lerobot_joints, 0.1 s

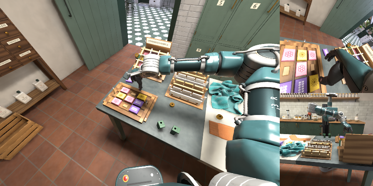R joints 99 41 -107 111 60 -54 61, 555 -37 111, 0 1 -100, 93 37 1, 64, tips 15 7 124, 24 86 125, 7 86 125, -10 40 66, -21 39 59. Torso joints 640. Base. Camera 129 -11 555, 62 -6 -78, -10 -99 0
{"j1.pos": 99.1, "j2.pos": 40.6, "j3.pos": -107.2, "j4.pos": 110.6, "j5.pos": 59.6, "j6.pos": -54.2, "j7.pos": 61.1, "grip.pos": 67, "thumb_x.pos": 15.2, "thumb_y.pos": 6.7, "thumb_z.pos": 124.1, "index_x.pos": 23.7, "index_y.pos": 85.9, "index_z.pos": 125.1, "middle_x.pos": 6.9, "middle_y.pos": 86.2, "middle_z.pos": 124.8, "ring_x.pos": -9.5, "ring_y.pos": 40.3, "ring_z.pos": 65.7, "little_x.pos": -21.3, "little_y.pos": 39.1, "little_z.pos": 59.3, "t1.pos": 639.7, "forward.pos": 0.0, "left.pos": 0.0, "turn_left.pos": 0.0}

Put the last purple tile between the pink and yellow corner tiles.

{"j1.pos": 97.1, "j2.pos": 35.4, "j3.pos": -106.3, "j4.pos": 104.0, "j5.pos": 56.3, "j6.pos": -59.5, "j7.pos": 70.1, "grip.pos": 67, "thumb_x.pos": 15.3, "thumb_y.pos": 6.2, "thumb_z.pos": 124.1, "index_x.pos": 23.7, "index_y.pos": 86.1, "index_z.pos": 125.1, "middle_x.pos": 6.9, "middle_y.pos": 86.4, "middle_z.pos": 124.8, "ring_x.pos": -9.5, "ring_y.pos": 40.3, "ring_z.pos": 65.8, "little_x.pos": -20.9, "little_y.pos": 38.5, "little_z.pos": 59.4, "t1.pos": 639.8, "forward.pos": 0.0, "left.pos": 0.0, "turn_left.pos": 0.0}
